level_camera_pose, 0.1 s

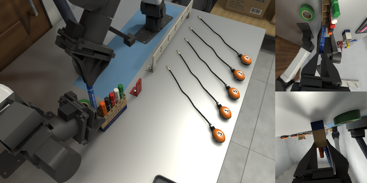R -117 508 277, 57 38 73, -78 -2 62, 34. L -117 393 312, -44 71 -55, 67 -15 -73, 12. Camera 571, -2 82 58, 100 2 0
R471627319557538573422498562034 L471598328456571445567485427012

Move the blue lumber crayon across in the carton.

R471627319557538573422498562033 L472598327453571448567490426009
